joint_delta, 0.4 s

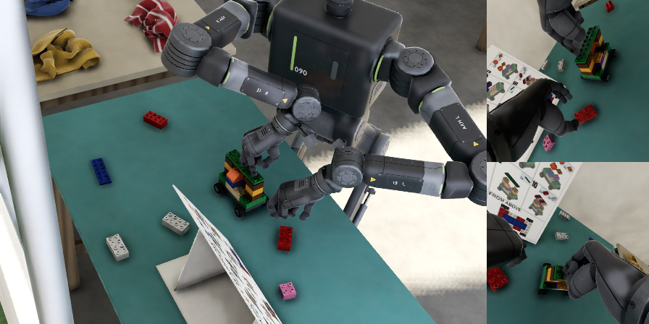R joints 104 2 -106 121 80 -107 160, 328 -14 140, -2 -2 -100, 73 -68 0, 0, tips 22 46 81, 17 52 126, 6 44 78, -10 40 68, -23 39 62. L joints 77 57 -87 126 74 -49 4, 372 113 102, 0 0 -100, -40 91 0, 45, tips 15 -17 124, 24 -77 126, 6 -76 126, -10 -40 66, -22 -40 59. Torso joints 260. Base. Camera 1445 511 1341, -65 -33 -69, -52 85 8

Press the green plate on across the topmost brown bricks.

R487494483499481506511500t499498499i500496499m500500496r500500498l501500498 L500500500500500500500499t500500500i500500500m500499500r500500499l500500499 B500500500
